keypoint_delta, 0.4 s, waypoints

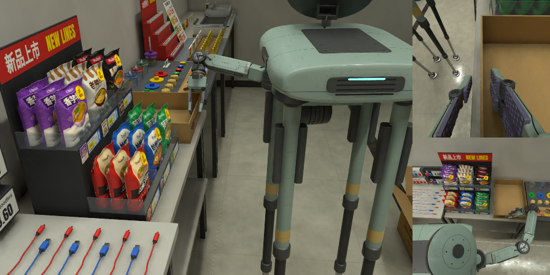R -67 681 1615, -9 70 -70, -99 0 13, 32. Base. Camera 1568, -1 46 89, 100 3 0

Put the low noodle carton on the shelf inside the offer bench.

R500514500500500500500500500 B500500500
